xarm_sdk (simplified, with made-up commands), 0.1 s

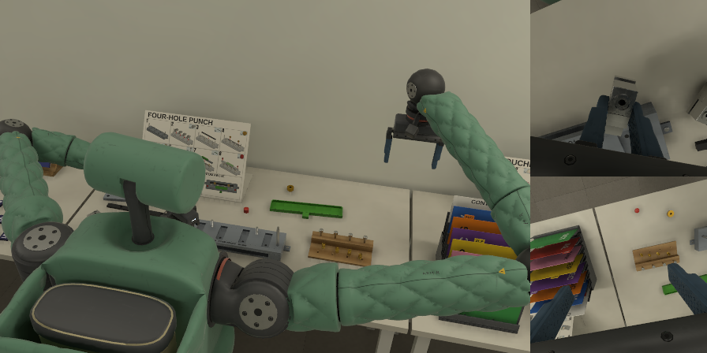R 556 -526 511, 0 0 -100, 0 100 0, 110. L 580 127 87, 0 0 -100, 54 84 0, 24. Base. Camera -670 -395 1296, 79 16 -59, 21 -98 2
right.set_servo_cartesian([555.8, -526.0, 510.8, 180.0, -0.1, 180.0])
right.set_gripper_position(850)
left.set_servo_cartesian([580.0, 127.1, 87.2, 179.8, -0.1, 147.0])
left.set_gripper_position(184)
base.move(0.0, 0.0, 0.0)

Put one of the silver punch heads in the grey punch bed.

right.set_servo_cartesian([555.6, -525.7, 511.7, 179.9, -0.1, 180.0])
left.set_servo_cartesian([605.0, 67.6, 102.8, 180.3, -0.2, 156.0])
left.set_gripper_position(2)
base.move(0.1, 0.0, 0.0)
